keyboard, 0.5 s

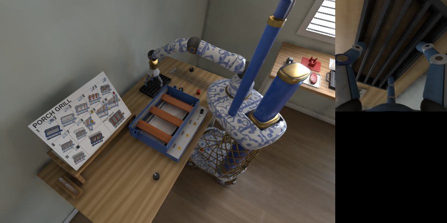R -77 990 1104, 1 100 1, -81 0 58, 121, tips 0 -69 147, 60 34 147, -59 34 147. Base. Camera 1020, 2 77 63, 100 -3 0

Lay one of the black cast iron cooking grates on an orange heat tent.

> f1 x12 thumb 0 2 0 index -3 -1 0 middle 11 -7 0
